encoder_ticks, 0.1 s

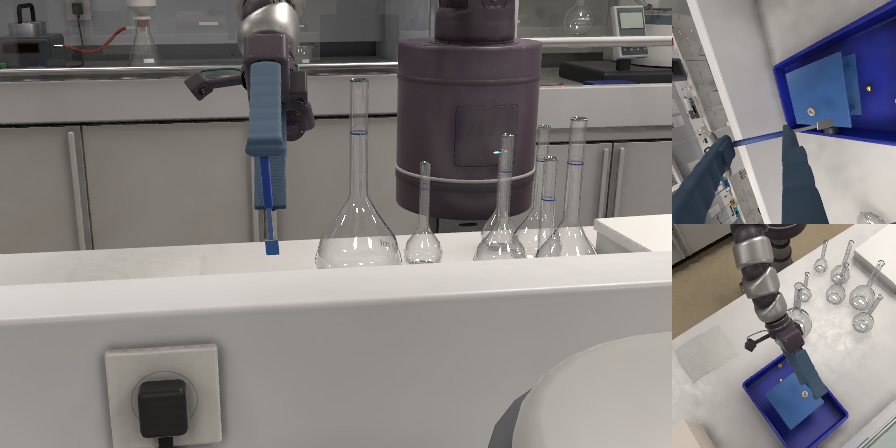R joints 79 26 -25 7 49 11 -144, 739 -458 205, 72 -6 -69, -69 8 -72, 82. Torso joints 305. Camera 1618 -505 439, -95 13 -29, 14 99 0
2945,2346,1762,2131,2605,2171,408,82,305

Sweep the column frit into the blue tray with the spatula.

2838,2365,1827,2119,2572,2166,390,72,304
